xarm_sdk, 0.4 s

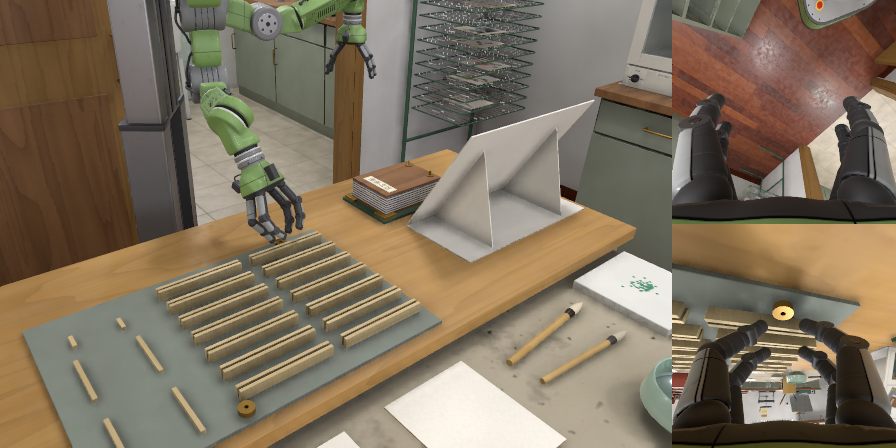R 248 -487 52, 43 -35 -84, 64 77 0, 34, tips 18 -25 146, 18 25 147, -18 25 147, -18 -25 147. L 438 354 168, 0 -1 -100, -94 33 0, 126, tips 19 74 147, 18 -74 147, -18 -74 147, -18 74 147. Base. Camera 299 -1534 651, 5 87 -49, 100 -4 2
right.set_servo_cartesian([248.1, -487.2, 52.4, 179.8, 33.3, 140.4])
right.set_gripper_position(231)
right.move_thumb(18.2, -25.3, 146.3)
right.move_index(18.4, 24.9, 146.8)
right.move_middle(-18.4, 24.8, 146.8)
right.move_ring(-18.4, -24.8, 146.7)
left.set_servo_cartesian([437.8, 354.0, 168.5, 180.0, -0.3, -109.5])
left.set_gripper_position(850)
left.move_thumb(18.8, 74.3, 147.0)
left.move_index(18.4, -74.2, 146.7)
left.move_middle(-18.4, -73.8, 146.8)
left.move_ring(-18.4, 73.7, 146.5)
base.move(0.0, 0.0, 0.0)

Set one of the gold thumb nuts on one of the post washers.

right.set_servo_cartesian([247.5, -486.6, 33.1, 180.4, 33.5, 140.1])
right.set_gripper_position(160)
right.move_thumb(18.2, -17.3, 146.3)
right.move_index(18.4, 19.9, 146.8)
right.move_middle(-18.4, 19.8, 146.8)
right.move_ring(-18.4, -19.8, 146.7)
left.set_servo_cartesian([437.8, 353.9, 168.5, 180.0, -0.2, -109.5])
left.move_thumb(18.8, 73.6, 146.5)
left.move_index(18.4, -74.1, 146.7)
left.move_middle(-18.4, -73.0, 146.9)
left.move_ring(-18.4, 73.5, 146.4)
